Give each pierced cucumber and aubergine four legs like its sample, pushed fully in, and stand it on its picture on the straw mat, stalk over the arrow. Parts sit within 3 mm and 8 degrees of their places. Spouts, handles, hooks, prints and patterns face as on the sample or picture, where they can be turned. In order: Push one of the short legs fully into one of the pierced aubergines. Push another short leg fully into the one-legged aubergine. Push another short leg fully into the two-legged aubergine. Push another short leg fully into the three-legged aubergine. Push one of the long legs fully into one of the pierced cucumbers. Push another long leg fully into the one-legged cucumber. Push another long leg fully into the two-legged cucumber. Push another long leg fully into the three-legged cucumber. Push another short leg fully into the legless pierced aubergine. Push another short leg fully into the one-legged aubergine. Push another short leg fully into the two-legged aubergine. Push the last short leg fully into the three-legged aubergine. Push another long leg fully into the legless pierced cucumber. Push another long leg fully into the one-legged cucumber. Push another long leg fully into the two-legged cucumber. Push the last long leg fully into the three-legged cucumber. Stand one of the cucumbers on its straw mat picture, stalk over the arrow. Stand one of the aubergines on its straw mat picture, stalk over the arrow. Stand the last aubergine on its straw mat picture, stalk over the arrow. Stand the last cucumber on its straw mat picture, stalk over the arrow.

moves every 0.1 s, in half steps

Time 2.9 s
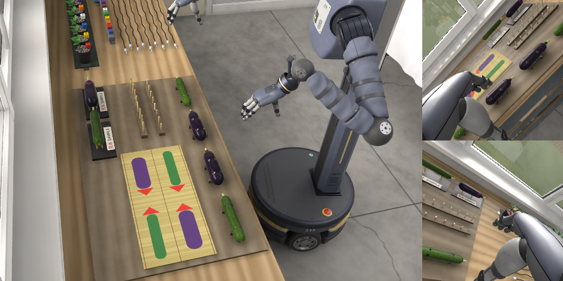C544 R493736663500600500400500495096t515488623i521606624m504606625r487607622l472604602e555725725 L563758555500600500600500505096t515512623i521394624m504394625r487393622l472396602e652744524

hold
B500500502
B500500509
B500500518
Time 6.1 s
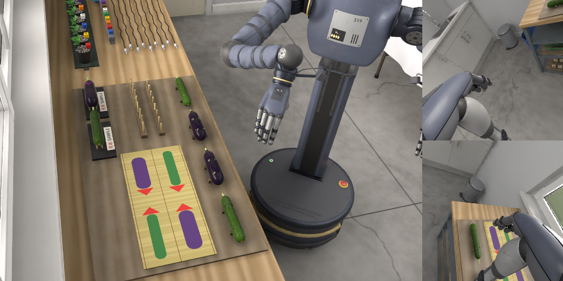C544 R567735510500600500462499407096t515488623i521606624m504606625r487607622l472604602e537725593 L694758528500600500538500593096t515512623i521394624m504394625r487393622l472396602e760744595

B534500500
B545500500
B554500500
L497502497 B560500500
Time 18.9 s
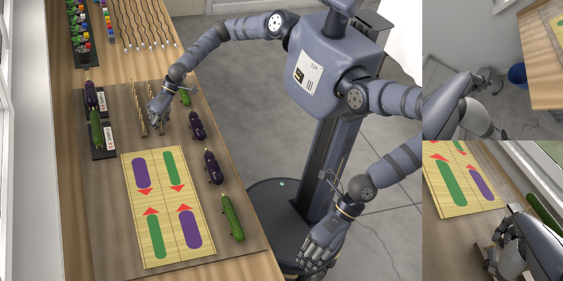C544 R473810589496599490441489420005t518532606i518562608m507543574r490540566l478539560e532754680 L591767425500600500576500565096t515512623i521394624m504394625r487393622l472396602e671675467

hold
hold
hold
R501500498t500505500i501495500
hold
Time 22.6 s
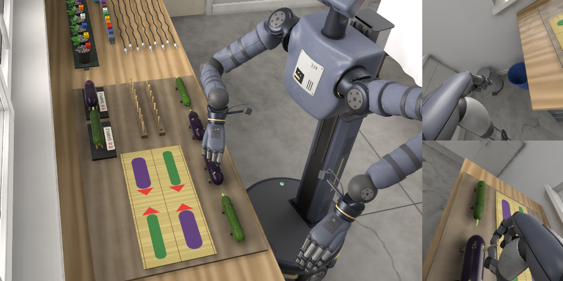C544 R529794529499600497496497400000t518536606i519554608m507543570r490541562l479540556e521768632 L591767425500600500576500565096t515512623i521394624m504394625r487393622l472396602e671675467

R528506486500492500500
R513504495500496500500
hold
hold
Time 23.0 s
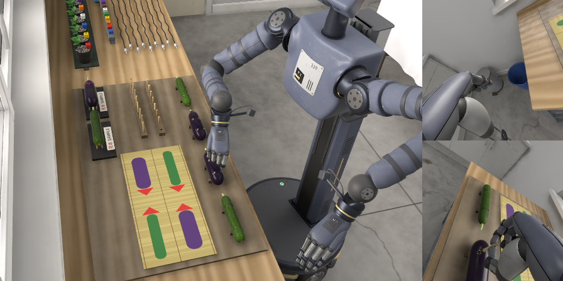C544 R531795528499600497499497400000t518536606i519554608m507543570r490541562l479540556e522769630 L591767425500600500576500565096t515512623i521394624m504394625r487393622l472396602e671675467

R502504501496500500500
R502510501494500499500
R502514501496500500500
R502516501496500500500
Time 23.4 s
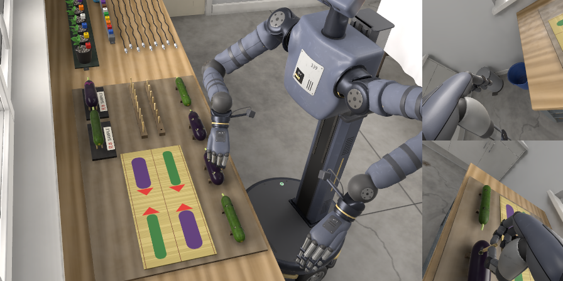C544 R532797528499600493499493400000t518536606i519554608m507543570r490541562l479540556e523770632 L591767425500600500576500565096t515512623i521394624m504394625r487393622l472396602e671675467

R502516501497500501500
R500514500
R500510500
R500508500
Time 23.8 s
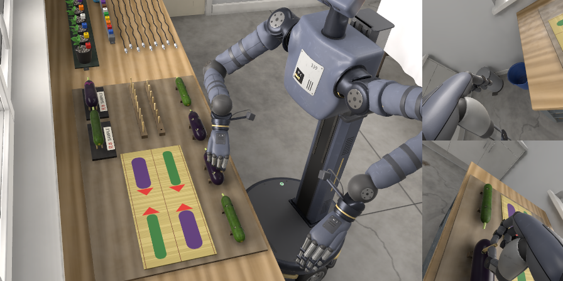C544 R532800528499600493499493400000t518536606i519554608m507543570r490541562l479540556e524772633 L591767425500600500576500565096t515512623i521394624m504394625r487393622l472396602e671675467

hold
hold
hold
R500502500t501507496i501493496
Rt502515491i503487491m500501499r500500499l500500499
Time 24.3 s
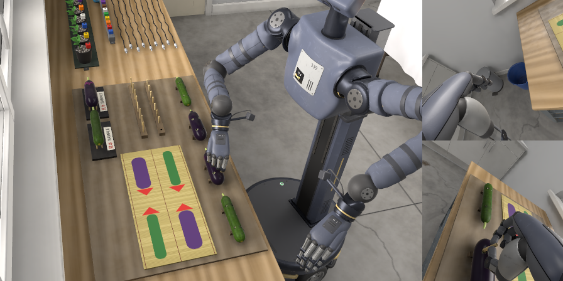C544 R532800528499600493499493400000t518536606i519553608m507543570r490541562l479540556e524772633 L591767425500600500576500565096t515512623i521394624m504394625r487393622l472396602e671675467

R499504502t503522486i505481485m500500497r500500497l500500498
R499508502t503522485i505480484e497498503
R500510500t503519488i504482487m500500497r500500497l501501498
R500512500t503518489m500500497r500501497l501501498
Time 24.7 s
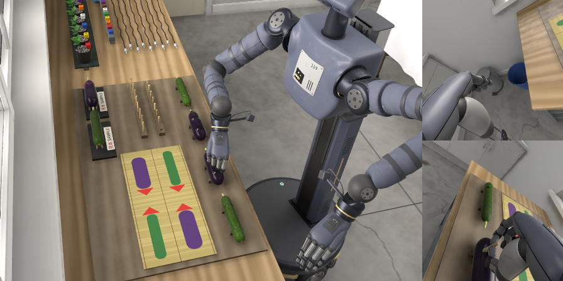C544 R531801528499600493499493400000t518537606i519554608m507544567r490541559l479540554e524772633 L591767425500600500576500565096t515512623i521394624m504394625r487393622l472396602e671675467

R500512500t503520487i504481486m500500497l500501498
R501514503t504522485i505479484m500501498l500500498
R501514503m500501498r499501498l500501498
R501518503i505479483
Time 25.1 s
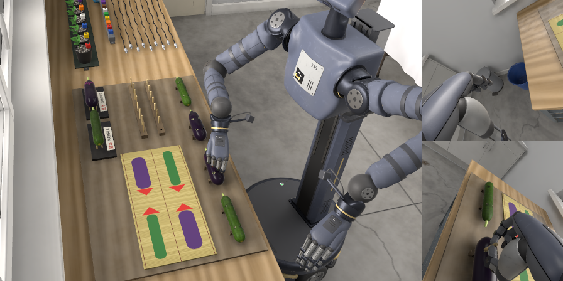C544 R531802528498600492499492400000t518537606i519554608m507544564r490542557l478541552e524772634 L591767425500600500576500565096t515512623i521394624m504394625r487393622l472396602e671675467

R499522502
R499524502
R501524503
R501520503
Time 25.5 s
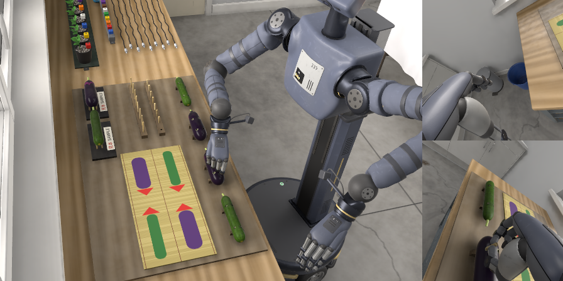C544 R531804528498600492499492400000t518537606i519554608m507545563r490542556l478542551e525772634 L591767425500600500576500565096t515512623i521394624m504394625r487393622l472396602e671675467

hold
hold
R499516502t501512494i502488493
R499512502t499500500i500499500
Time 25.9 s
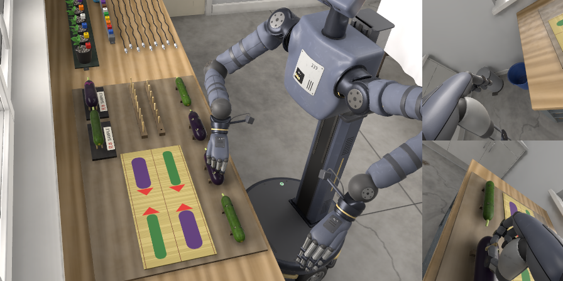C544 R531804528498600492499492400000t518537606i519554608m507545563r490542556l478542551e525772634 L591767425500600500576500565096t515512623i521394624m504394625r487393622l472396602e671675467

R499506502500500500500t500498500i500501500
R500500500t500497500i499503500
R500492500t500496501i499504500
R499484502t500495501i499507500m500499503r500499502l500499501
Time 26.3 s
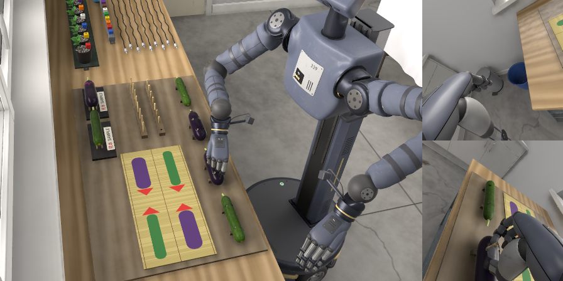C544 R531804528498600492499492400001t518534606i519556608m507545563r490542556l478542551e525772634 L591767425500600500576500565096t515512623i521394624m504394625r487393622l472396602e671675467

R496476505498502499500t500497501m500499506r500498506l501497503
R488474512498504499500t500500501r500499505l500498504
R473478530500508500500t500501500i500501500m499500506r500499503l500500504
R460486550500512500500m499500506r500500502l500499504
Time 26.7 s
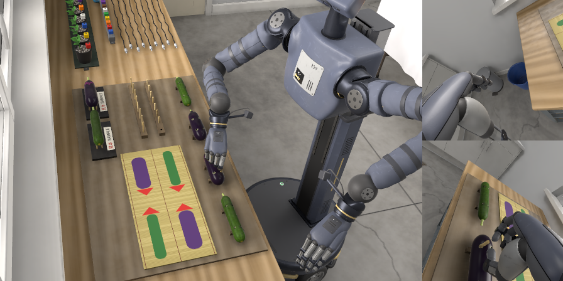C544 R529799531498600491496491400005t518532607i518562608m507543569r490541561l478540555e523771637 L591767425500600500576500565096t515512623i521394624m504394625r487393622l472396602e671675467

R445496569500516500500r500500502l501499504
R435502580499518497500r500500502
R430506582499520497500r500500502
R431508581498522499500r500500502l500500501
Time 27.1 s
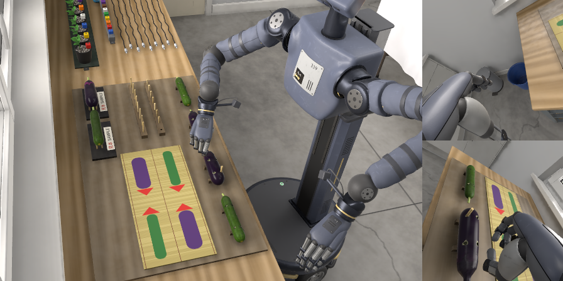C544 R515799547498600491483491402005t518532606i518562608m506543574r490540563l479539558e524766654 L591767425500600500576500565096t515512623i521394624m504394625r487393622l472396602e671675467

R431506581500522500500r500500502
R432506583500520500500m500500501r500500502
R432506583498520499500
R430506582499520497500
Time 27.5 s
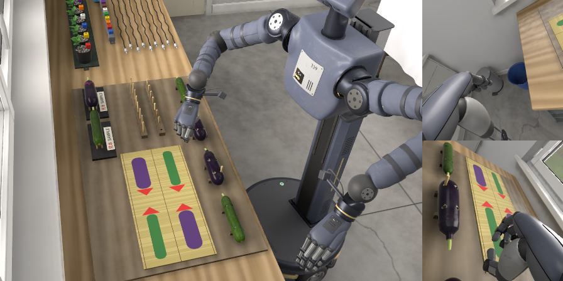C544 R500800565497599490467489406005t518532606i518562608m506543574r490540566l478539559e527759670 L591767425500600500576500565096t515512623i521394624m504394625r487393622l472396602e671675467

R431506581501520498500
R432506581500520500500
R432506581498522499500 L500500500
R432508581498522499500
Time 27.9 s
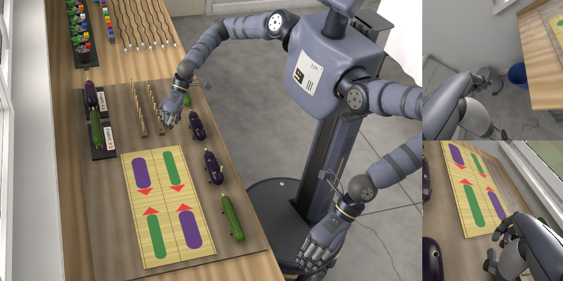C544 R487801580497599490455490411005t518532606i518562608m506543574r490540566l478539559e531751681 L591767425500600500576500565096t515512623i521394624m504394625r487393622l472396602e671675467

R434510578500520500500
R439512571500518500500
R455520552500514500500
R472528533500508500500
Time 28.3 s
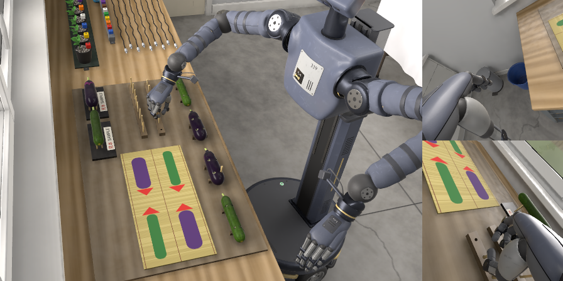C544 R473803597496599490442489419005t518532606i518562608m506543574r490540566l478539559e533746686 L591767425500600500576500565096t515512623i521394624m504394625r487393622l472396602e671675467

R486534516
R497532503e498506495
R503524499
R500514500
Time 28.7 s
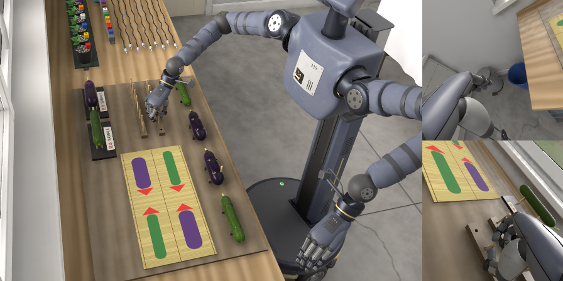C544 R470810599496599490441489420005t518532606i518562608m506543574r490540566l478539559e533747686 L591767425500600500576500565096t515512623i521394624m504394625r487393622l472396602e671675467

hold
R500502500
hold
hold
Rt500505500i500495500
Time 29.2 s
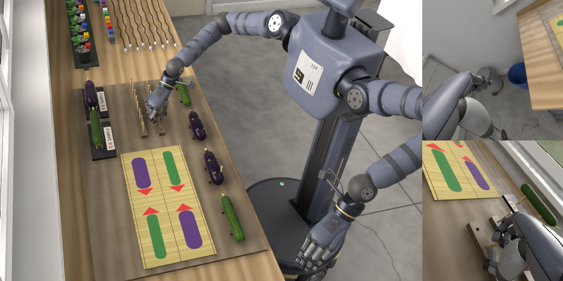C544 R470811599496599490441489420005t518532606i518562608m506543574r490540566l478539559e533748686 L591767425500600500576500565096t515512623i521394624m504394625r487393622l472396602e671675467

R500498500
Ri501495500
R500498500i501495500
Ri501495500
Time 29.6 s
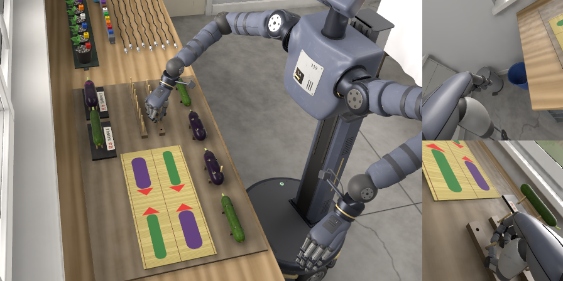C544 R470811599496599490441489420000t518537607i519557608m506543574r490540566l478539559e533748686 L591767425500600500576500565096t515512623i521394624m504394625r487393622l472396602e671675467

Rt500497499i500499499
Rt500499499i500499499m500500498r500500499l501500499
Rm500500497r500500498l501501498
Rt500502499i500498499r500500497
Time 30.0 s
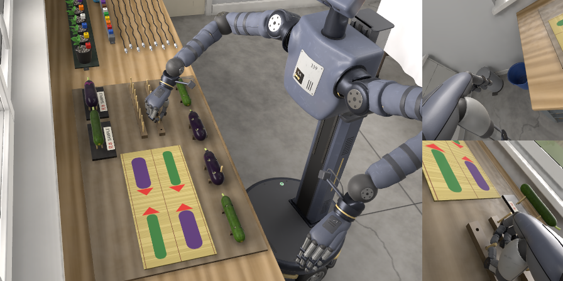C544 R470811599496599490441489420000t517535606i519555608m506543572r490540564l479540558e533748686 L591767425500600500576500565096t515512623i521394624m504394625r487393622l472396602e671675467

Rm500500497l500501498
Ri500498499r500500498
Rt500501500l500500499
R500498500
